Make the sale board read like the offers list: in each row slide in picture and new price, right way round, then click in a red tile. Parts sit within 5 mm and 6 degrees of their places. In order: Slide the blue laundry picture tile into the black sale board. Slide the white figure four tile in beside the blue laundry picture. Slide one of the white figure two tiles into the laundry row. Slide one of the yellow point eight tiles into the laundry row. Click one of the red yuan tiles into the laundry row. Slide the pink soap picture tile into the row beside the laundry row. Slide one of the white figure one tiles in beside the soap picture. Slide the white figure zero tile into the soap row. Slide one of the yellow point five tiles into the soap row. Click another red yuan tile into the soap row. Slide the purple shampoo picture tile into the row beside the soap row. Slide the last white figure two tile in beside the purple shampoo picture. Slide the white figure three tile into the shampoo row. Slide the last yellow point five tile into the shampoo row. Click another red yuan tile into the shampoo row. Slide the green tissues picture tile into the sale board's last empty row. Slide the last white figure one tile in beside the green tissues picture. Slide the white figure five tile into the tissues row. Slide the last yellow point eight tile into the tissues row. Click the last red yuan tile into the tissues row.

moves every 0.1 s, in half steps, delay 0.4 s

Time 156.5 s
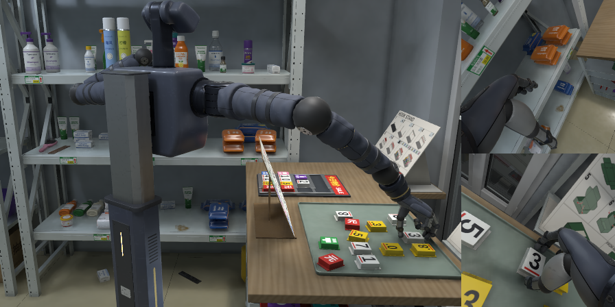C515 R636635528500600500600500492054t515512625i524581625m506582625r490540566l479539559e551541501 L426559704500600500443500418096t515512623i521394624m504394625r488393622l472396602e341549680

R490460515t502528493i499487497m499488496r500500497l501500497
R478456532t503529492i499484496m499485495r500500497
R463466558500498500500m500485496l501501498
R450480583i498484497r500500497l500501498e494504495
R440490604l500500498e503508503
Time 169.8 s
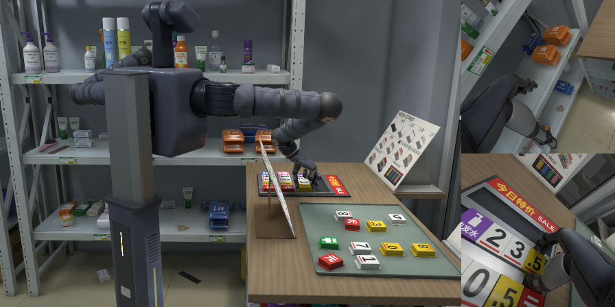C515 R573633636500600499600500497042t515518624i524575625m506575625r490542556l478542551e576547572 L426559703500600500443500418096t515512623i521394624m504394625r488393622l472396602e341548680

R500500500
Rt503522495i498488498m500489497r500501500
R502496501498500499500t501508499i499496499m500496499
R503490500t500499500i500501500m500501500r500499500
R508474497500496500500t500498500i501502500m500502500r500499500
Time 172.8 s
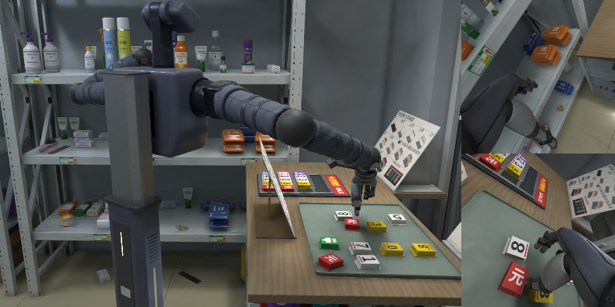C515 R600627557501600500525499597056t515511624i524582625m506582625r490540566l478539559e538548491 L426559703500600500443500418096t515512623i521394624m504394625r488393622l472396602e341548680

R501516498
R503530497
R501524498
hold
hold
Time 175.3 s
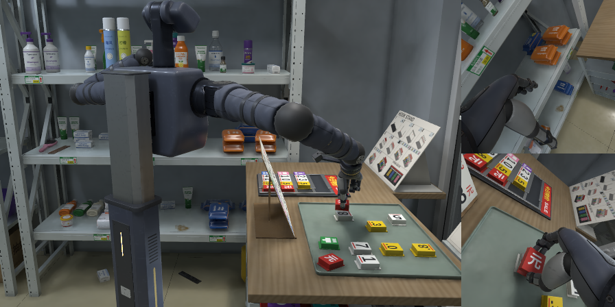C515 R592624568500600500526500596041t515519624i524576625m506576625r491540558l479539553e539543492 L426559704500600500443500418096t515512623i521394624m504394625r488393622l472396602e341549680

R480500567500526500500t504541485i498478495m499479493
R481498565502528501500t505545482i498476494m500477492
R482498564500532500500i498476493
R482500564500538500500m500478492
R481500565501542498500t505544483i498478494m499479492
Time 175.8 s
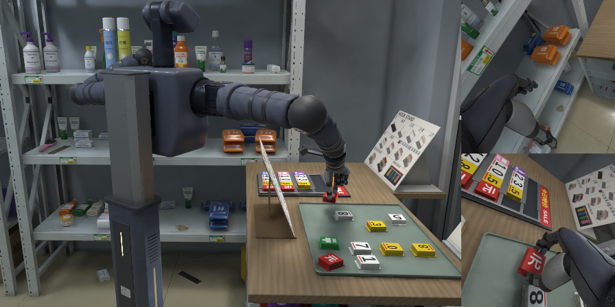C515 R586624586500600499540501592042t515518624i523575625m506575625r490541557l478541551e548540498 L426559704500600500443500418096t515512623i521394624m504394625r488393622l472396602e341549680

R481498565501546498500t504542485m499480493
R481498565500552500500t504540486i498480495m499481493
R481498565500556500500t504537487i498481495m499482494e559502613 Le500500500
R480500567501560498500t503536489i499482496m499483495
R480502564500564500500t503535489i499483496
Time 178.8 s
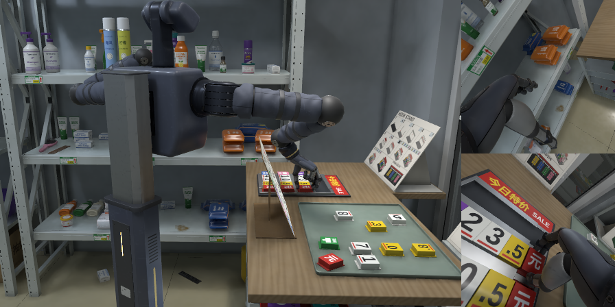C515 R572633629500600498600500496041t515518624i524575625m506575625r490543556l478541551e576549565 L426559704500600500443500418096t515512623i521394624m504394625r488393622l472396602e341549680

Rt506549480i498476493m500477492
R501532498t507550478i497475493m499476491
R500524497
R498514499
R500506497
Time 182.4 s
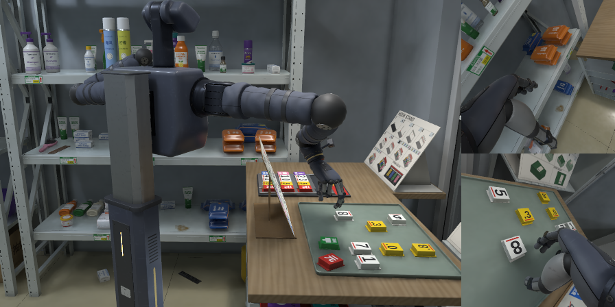C515 R581624564500600500552499415056t515511624i524582625m507582625r490540565l479539559e563541515 L426559704500600500443500418096t515512623i521394624m504394625r488393622l472396602e341549680

R471526402500544500500
R477530428500532500500
R486528454499520502500
R495516478499510502500
R498506493
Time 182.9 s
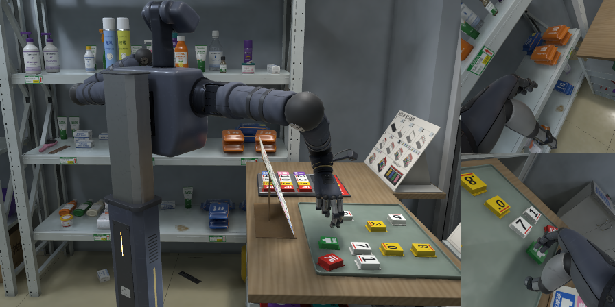C515 R575625531500600500505500400056t515511624i524582625m507582625r490540566l478539560e544537495 L426559703500600500443500418096t515512623i521394624m504394625r488393622l472396602e341549680

R500500500
hold
hold
hold
R500516503
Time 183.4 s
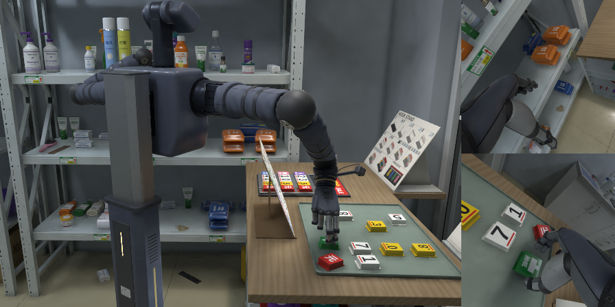C515 R571631519500600500487500401056t515511624i524582625m507582625r490540566l478539560e539536492 L426559704500600500443500418096t515512623i521394624m504394625r488393622l472396602e341549680

R499528504e515510507
R499522502
hold
hold
hold
hold
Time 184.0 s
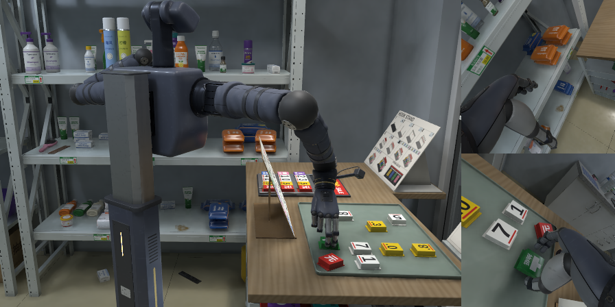C515 R571634520500600500488500401056t515511624i524582625m507582625r490540566l478539560e541537493 L426559704500600500443500418096t515512623i521394624m504394625r488393622l472396602e341549680

R502500501t500505500i500496500m500496500
R503500500t500512500i500488500m500488500
Rt500512500i500488500m500488500
R500498500t500503500i500496500m500496500
R500486500t501507499i499499500m500499499r500500499l501500499
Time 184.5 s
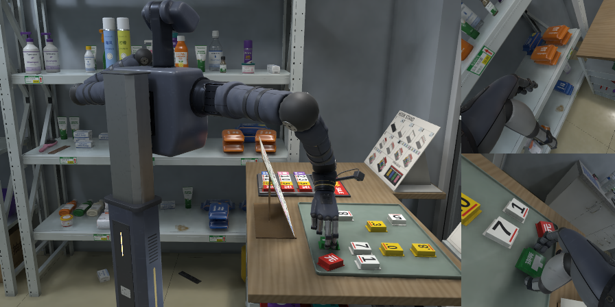C515 R571635520500600500488500401056t515511624i524582625m507582625r490540566l478539560e542538493 L426559704500600500443500418096t515512623i521394624m504394625r488393622l472396602e341549680

R502472501t502519496i499495498m499494497r500500497l501500497
R509460508500492500500t503528492i499488497m499489495
R521456518500482500500t502526493m499488496r500500497l501500497
R542466534500466500500t502527493i499484497m500485496r500500497l501500497
R560482546500454500500r500500497
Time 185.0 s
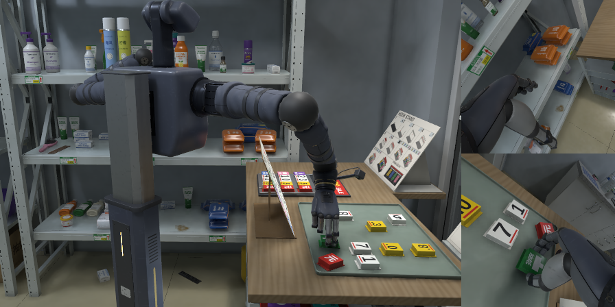C515 R572633520500600500488500401041t515519624i524574626m507574625r490540566l479539559e541537493 L426559704500600500443500418096t515512623i521394624m504394625r488393622l472396602e341549680

R573492557500444500500r500500497l500500498e536506526
R577494563500436500500t502528492i498486497m499486496r500500497l500500498e533508523
R576496565501434498500e532506527
R572498567501434498500r500501498l500501498e530504526
R566500567501434498500e524506521
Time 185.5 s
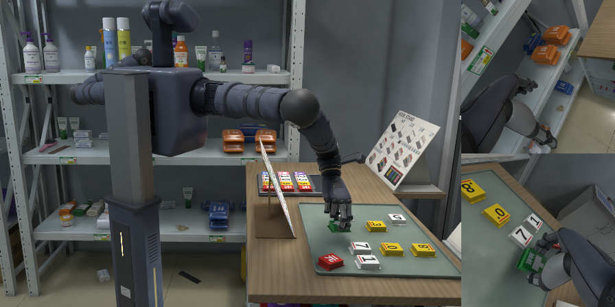C515 R582625528500600500516500401038t515520624i524573625m507573625r490540561l480539555e542536494 L426559704500600500443500418096t515512623i521394624m504394625r488393622l472396602e341549680

R561500570501434498500
R554500569501434498500r499501499l500501499
R547500571501434498500
R540498571501434498500
R531500574501434498500r500501499l500501499
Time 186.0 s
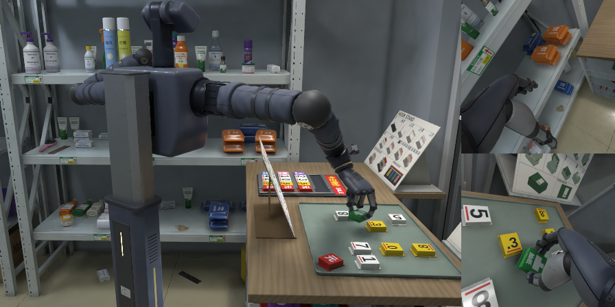C515 R601624546500600500570500429038t515520624i523573625m506573625r491541558l479540552e550538500 L426559704500600500443500418096t515512623i521394624m504394625r488393622l472396602e341549680

R523500575500436500500
R515500575500434500500
R506500576501434498500
R498500580503434500500
R489500580500434500500
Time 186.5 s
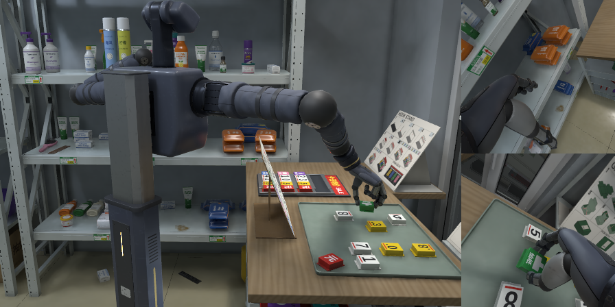C515 R612624566500600500598500482038t515520624i523573625m506573625r490542557l478541551e555538505 L426559704500600500443500418096t515512623i521394624m504394625r488393622l472396602e341549680

R482498582501434498500
R475498584503436500500
R470500585500436500500
R463500587500434500500
R457500587500434500500
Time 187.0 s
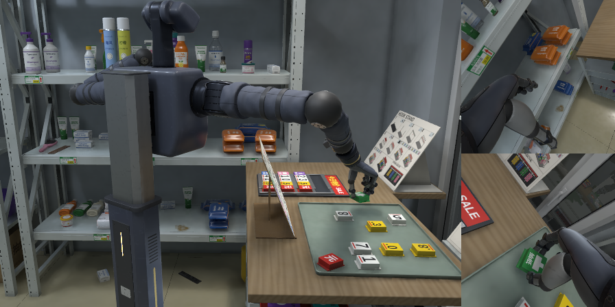C515 R611624587500600499590500543038t515520624i523573625m506573625r490542556l478542551e560539510 L426559704500600500443500418096t515512623i521394624m504394625r488393622l472396602e341549680

R453498586500434500500
R450500586501434498500
R452506580501440498500t501528492r500501499e529508556
R457512569500450500500
R470512551500462500500
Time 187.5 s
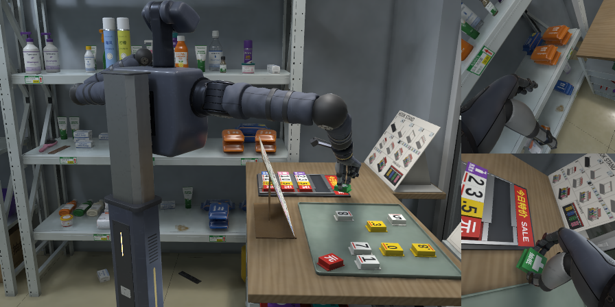C515 R601624611500600500550500587038t515520624i523573625m506573625r490542556l478542551e566542519 L426559704500600500443500418096t515512623i521394624m504394625r488393622l472396602e341549680

R478512532502474501500
R488506514
R496504502500496500500
hold
hold
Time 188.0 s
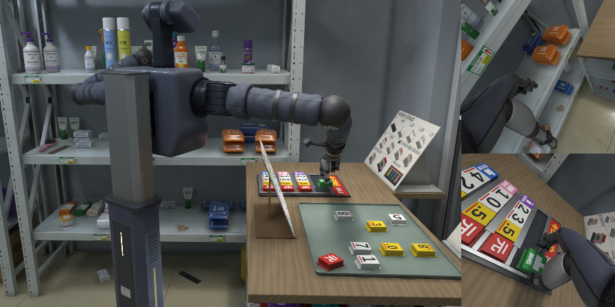C515 R591626629500600500506500600038t514520624i523573625m506574625r490543556l478542551e572545534 L426559704500600500443500418096t515512623i521394624m504394625r488393622l472396602e341548680

R501514498501502508500
R501528496503502515500
R503526497
R504518498
R498512499500500494500
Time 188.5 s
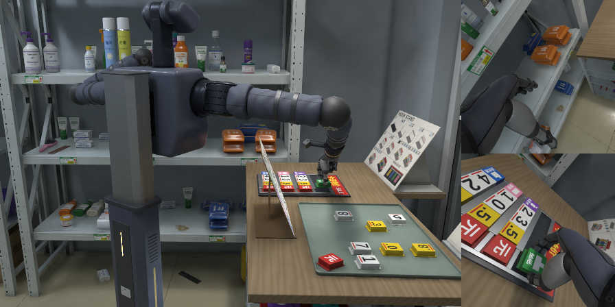C515 R590627629499600500503500600038t514520624i523573625m506574625r490543556l478542551e572546536 L426559704500600500443500418096t515512623i521394624m504394625r488393622l472396602e341549680

R494508500499500489500
R496504505499500492500
R499500510
R499500507
hold
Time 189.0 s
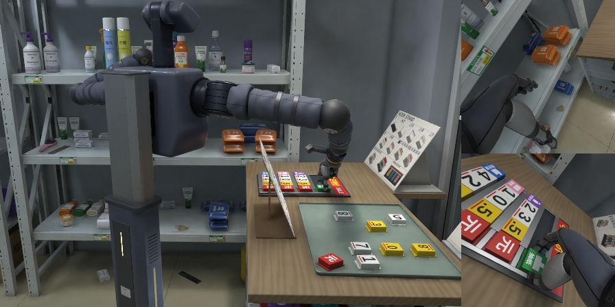C515 R590633629496600501503499600038t514520624i523573625m506574625r490543556l478542551e573548537 L426559704500600500443500418096t515512623i521394624m504394625r488393622l472396602e341549680

hold
hold
R500500500
R499500510
R501500527t503528492
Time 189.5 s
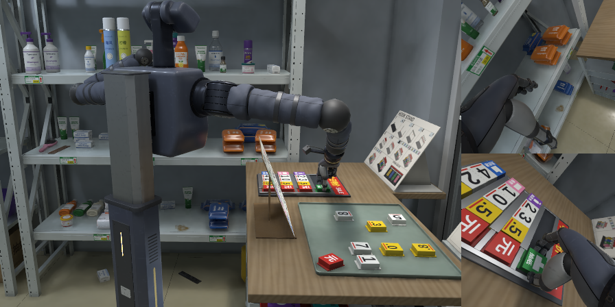C515 R589633630498600501503499600038t514520624i523573625m506574625r490543556l478542551e573548538 L426559704500600500443500418096t515512623i521394624m504394625r488393622l472396602e341549680

R502498547
R502498562e511504554
R501500561e510502556
R501500545
R499500526
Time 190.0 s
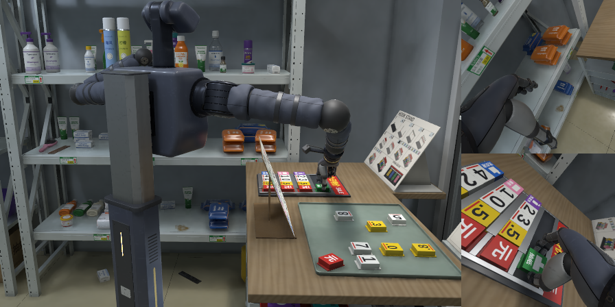C515 R589633634498600501503499600038t514520624i523573625m506574625r490543556l478542551e574549540 L426559704500600500443500418096t515512623i521394624m504394625r488393622l472396602e341549680

R499498510
hold
hold
hold
R500496500t502514497i499493499m500493498
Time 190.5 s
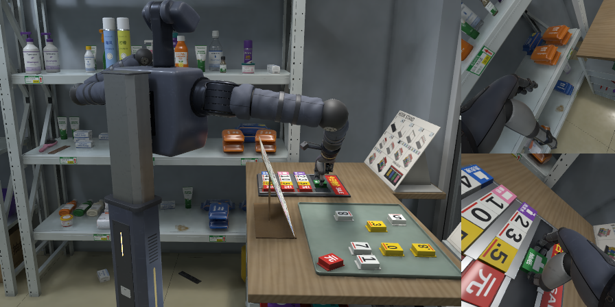C515 R590633646498600501503499600038t514520624i523573625m506574625r490543556l478542551e575550552 L426559704500600500443500418096t515512623i521394624m504394625r488393622l472396602e341549680

R498490499t501500500i500500501m500499500
R499474492t500498500i500501500m500501500
R500456479t500497500i500502500m500502500
R499458449t500495500i500505500m500505500r500500501l500500501
R498474419t500492500i500507500m500508500r500498504l500499504
R500486392t501494500m500506500r500497505l501497504
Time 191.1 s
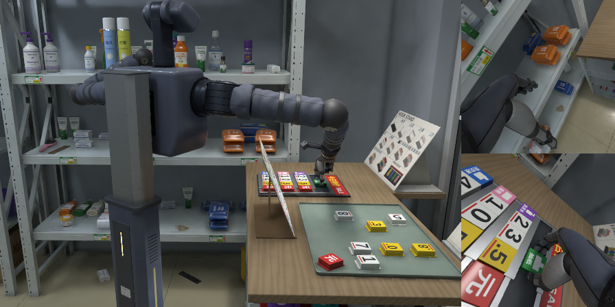C515 R590632646498600501503499600041t514519624i523575626m506575626r490543556l478542551e575550552 L427559704500600500443500418096t515512623i521394624m504394625r488393622l472396602e341549680

R500494377r500498506l500499504
R498498370
R498498370l500500502
R498500370498498499500r500500502
R500500371i500501500r500500502l500500502e441478415
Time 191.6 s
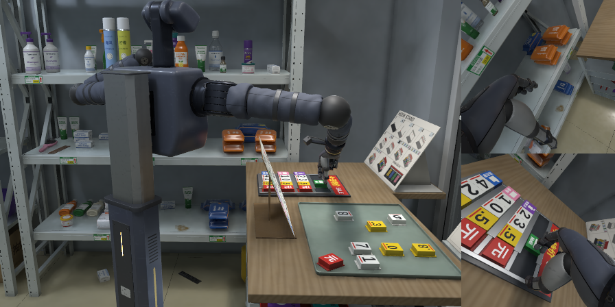C515 R590624626499600501503499600054t514512624i523581626m506582625r490540560l478540554e572545535 L426559704500600500443500418096t515512623i521394624m504394625r488393622l472396602e341549680

R500500371r500500502l500500502e437484423
R500500371r500500502e433488427
R500500371l501500501
R500502371l501500501
R498502370
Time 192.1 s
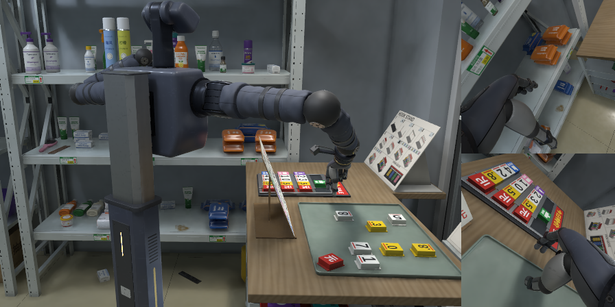C515 R590624591499600501503499600056t515511624i523582626m506582625r490540564l478540557e559539509 L426559704500600500443500418096t515512623i521394624m504394625r488393622l472396602e341548680

R500500371
R501500369l500499501
R501502369498498499500
R500500371
R500500371
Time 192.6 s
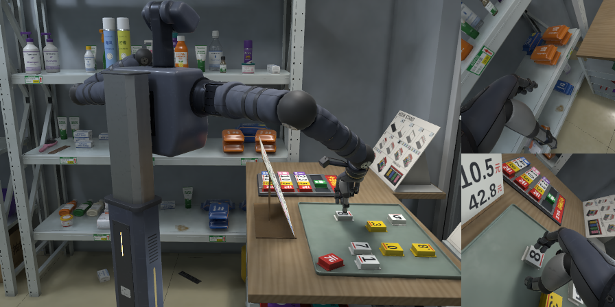C515 R590624556499600501503499600056t515511624i523582626m506582625r490540566l479540559e540537492 L426559704500600500443500418096t515512623i521394624m504394625r488393622l472396602e341549680

R498500370
R500502374
R499514384
R501528401
R501532428
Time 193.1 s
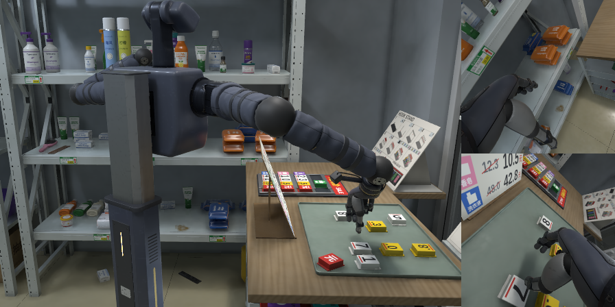C515 R591624521500600501502499600056t515511624i523582626m506582625r490540566l479539560e526539485 L426559704500600500443500418096t515512623i521394624m504394625r488393622l472396602e341549680

R501528453497498500500e509532508
R501516477e502526504
hold
hold
hold
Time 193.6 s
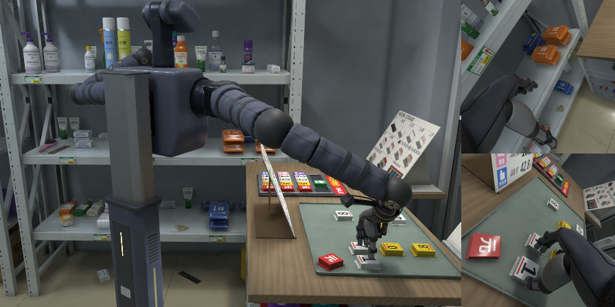C515 R591629495500600501502499600056t515511624i523582626m506582625r490540566l479539560e526546485 L426559704500600500443500418096t515512623i521394624m504394625r488393622l472396602e341549680

R502516501
R502530501
R502522501
hold
R500500500
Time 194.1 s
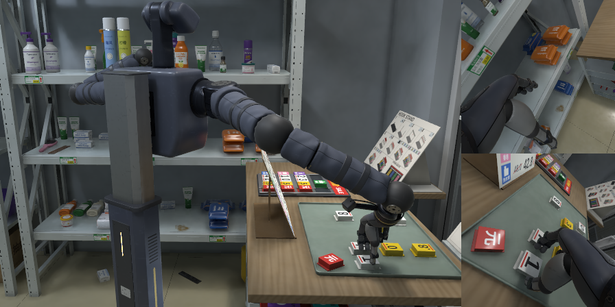C515 R591631493500600500501500600056t515511624i523582626m506582625r490540566l479539560e526550485 L426559704500600500443500418096t515512623i521394624m504394625r488393622l472396602e340548680

hold
Rt500505500i500496500m500496500
Rt500512500i500488500m500488500
R498500499t500512500m500488500
Rt500501500i500499500m500499500
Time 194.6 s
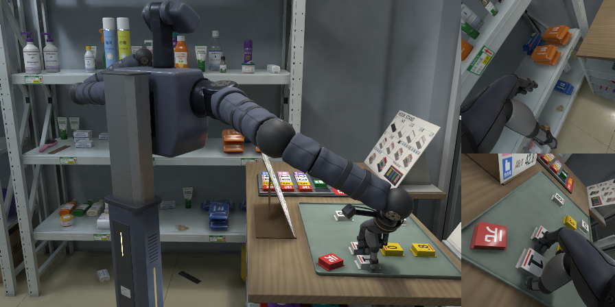C515 R591635493500600500501500600056t515511624i523582626m506582625r490540566l479539560e527552486 L426559704500600500443500418096t515512623i521394624m504394625r488393622l472396602e340548680

R497498500t501508499i500498499m500498499r500500499l500501499
R499486502t502519496i499493498m500493497r500500497l501500497
R500472503t503528492i499486497m500487495
R500460516t502526493m499487496r500500497l501500497
R500454534t502527493i499484497m499485496r500500497l501500497
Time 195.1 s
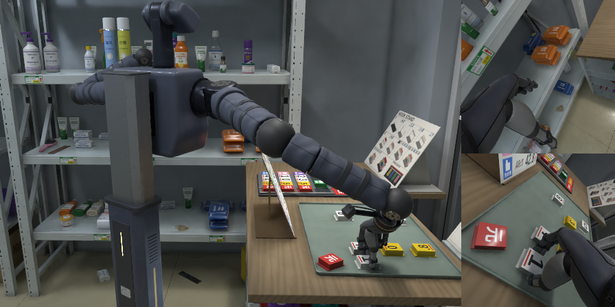C515 R591635493500600500501500600042t515517625i523575626m506575626r490540566l479539560e527552486 L426559704500600500443500418096t515512623i521394624m504394625r488393622l472396602e340548680

R499464562r500500497
R500480589t502527492r500500497l500500498
R502490609t502528492r500500497l500500498
R502494620
R500498623r499501498l500501498
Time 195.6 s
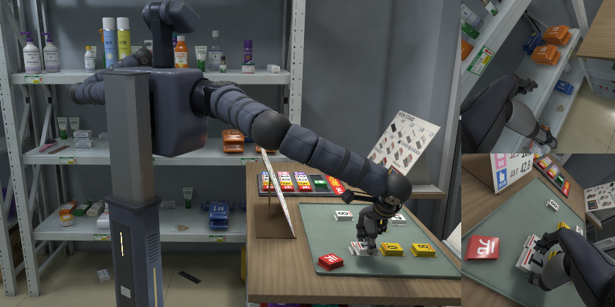C515 R591626498500600500501500600038t515521624i524574625m506574625r490540561l479539555e524547484 L426559704500600500443500418096t515512623i521394624m504394625r488393622l472396602e340548680

R500500623501502498500
R500500623
R501498625r500501499l500501499
R501498625
R500500623
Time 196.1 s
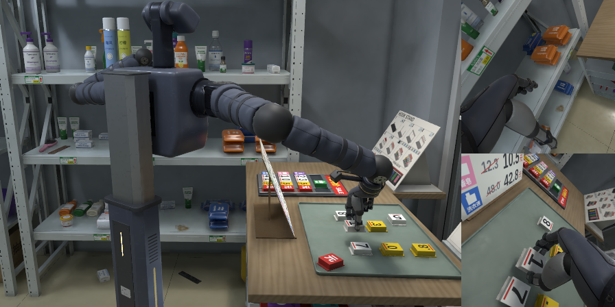C515 R590624529500600500501500600038t515520624i524574625m506574625r490540558l479540552e525543484 L426559704500600500443500418096t515512623i521394624m504394625r488393622l472396602e340548680

R500500623r500502499l500501499
R500500623
R501498625
R501498625
R500500623
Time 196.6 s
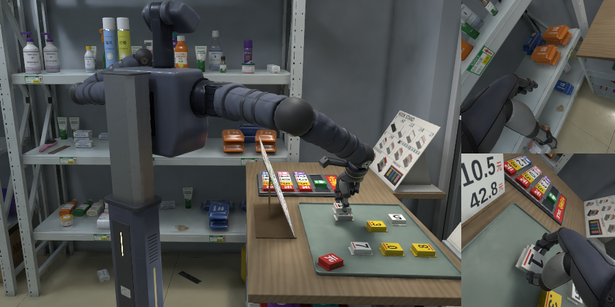C515 R590624562500600500502500600038t515520624i524574625m506574625r490541557l478541551e538540491 L426559704500600500443500418096t515512623i521394624m504394625r488393622l472396602e340548680

R500500623
R501498622500502500500
R501500622
R500506611e549508587
R500510595e538506582
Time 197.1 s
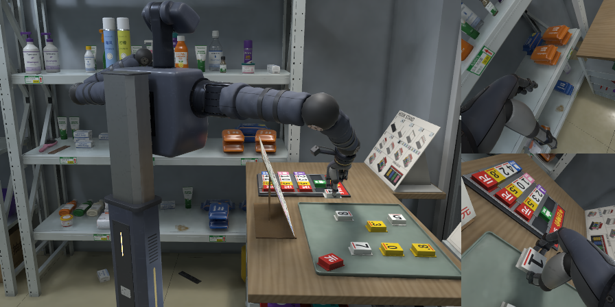C515 R590624596500600500502500600038t515520624i524574625m506574625r490543556l478542551e557540507 L426559704500600500443500418096t515512623i521394624m504394625r488393622l472396602e340548680

R501510569e526504565
R499512544
R502506520
hold
R498500499
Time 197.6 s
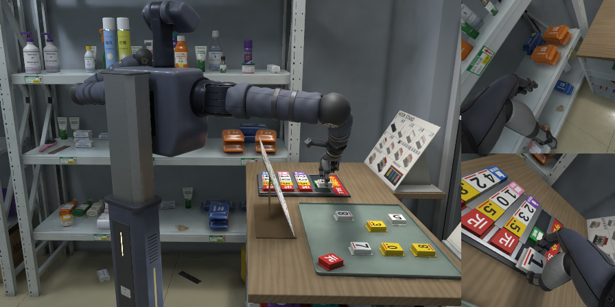C515 R590626625500600500502500600038t515520624i524574625m506574625r490543556l478542551e571543531 L426559704500600500443500418096t515512623i521394624m504394625r488393622l472396602e341548680

R498500499
hold
hold
R503518500501498508500
R504532498501498517500
